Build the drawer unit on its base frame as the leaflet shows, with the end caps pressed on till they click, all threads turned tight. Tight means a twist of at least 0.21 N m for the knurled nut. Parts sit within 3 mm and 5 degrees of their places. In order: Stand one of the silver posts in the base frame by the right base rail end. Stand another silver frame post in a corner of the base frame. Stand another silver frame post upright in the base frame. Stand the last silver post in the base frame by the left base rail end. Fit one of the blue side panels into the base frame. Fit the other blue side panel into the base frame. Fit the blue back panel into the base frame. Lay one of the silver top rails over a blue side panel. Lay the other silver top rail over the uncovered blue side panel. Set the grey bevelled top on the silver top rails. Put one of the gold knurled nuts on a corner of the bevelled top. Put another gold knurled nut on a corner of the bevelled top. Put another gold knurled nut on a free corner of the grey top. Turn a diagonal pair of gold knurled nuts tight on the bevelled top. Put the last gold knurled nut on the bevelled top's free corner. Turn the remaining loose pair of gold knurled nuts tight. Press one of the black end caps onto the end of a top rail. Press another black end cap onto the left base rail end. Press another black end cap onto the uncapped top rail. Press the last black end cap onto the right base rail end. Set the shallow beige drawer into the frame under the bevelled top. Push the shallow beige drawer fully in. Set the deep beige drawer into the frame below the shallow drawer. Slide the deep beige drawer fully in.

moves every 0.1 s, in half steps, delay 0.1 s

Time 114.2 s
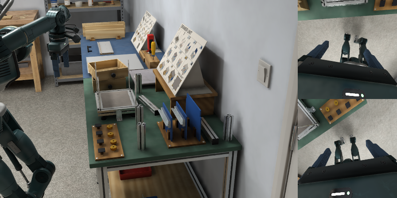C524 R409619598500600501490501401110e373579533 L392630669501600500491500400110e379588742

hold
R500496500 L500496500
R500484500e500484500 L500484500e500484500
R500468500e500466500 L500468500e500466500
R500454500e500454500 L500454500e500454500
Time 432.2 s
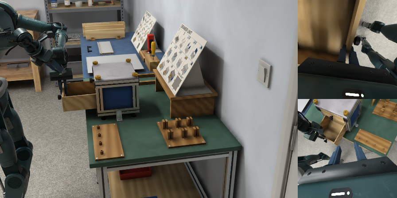C524 R402622612542576550577499436041e316579542 L387680676502600500402502481010e370613749

hold
hold
L517498503
L535496508
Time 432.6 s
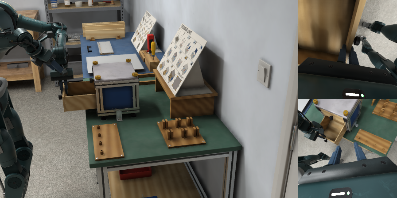C524 R402622612542576550577499436041e316579542 L388680676502600500402502481010e370613749

L550496510
L555498511
L555498511
L554498512
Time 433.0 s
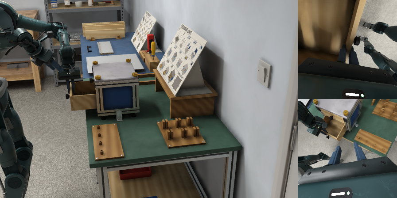C524 R402622612542576550577499436041e316579542 L398680679502600500402502481010e371612748

L550496510
L544496509
L535496505
L526496504
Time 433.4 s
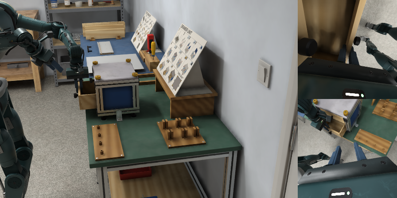C524 R402622612542576550577499436041e316579542 L408680681501600500402501481010e371611746

L515496502
hold
L500498500498500499500
hold
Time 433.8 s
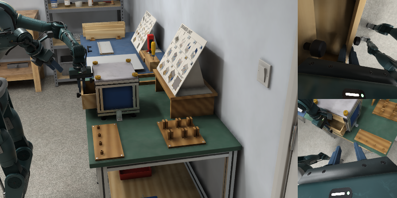C524 R402622612542576550577499436041e316579542 L410679681502600500402502481010e372611745

L500498500
L500500500500500500530
hold
hold
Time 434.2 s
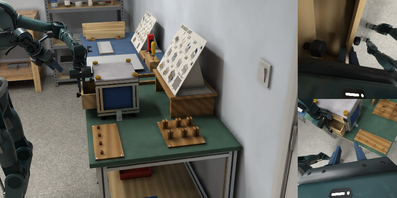C524 R402622612542576550577499436041e316579542 L410679681501600500402501481014e372611745

L500500500
hold
hold
L500496500
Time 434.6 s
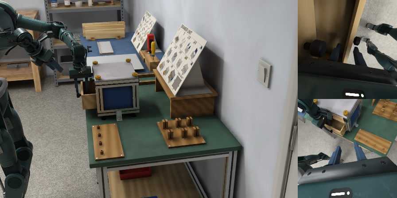C524 R402622612542576550577499436041e316579542 L410679681501600500402501481040e372611745

L500478500e504480505
L498456499501502498500
L490438496504518493500
L483432489507538485500
